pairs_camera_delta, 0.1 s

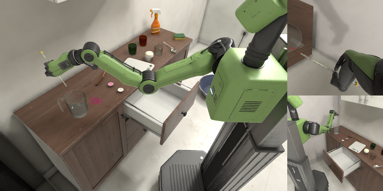R -414 -130 829, -77 -21 61, -55 71 -44, 0, tips 18 35 106, 19 55 108, 6 45 64, -10 43 57. Camera 1625, 2 -70 -71

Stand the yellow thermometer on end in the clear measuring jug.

position x=-2 y=+22 z=+20 rotation rx=-1.7 ry=+3.7 rz=-2.9 thumb thumb_x=-1 thumb_y=+4 thumb_z=-2 index index_x=+0 index_y=-4 index_z=-3 middle middle_x=+0 middle_y=+0 middle_z=+0 ring ring_x=+0 ring_y=+0 ring_z=+0
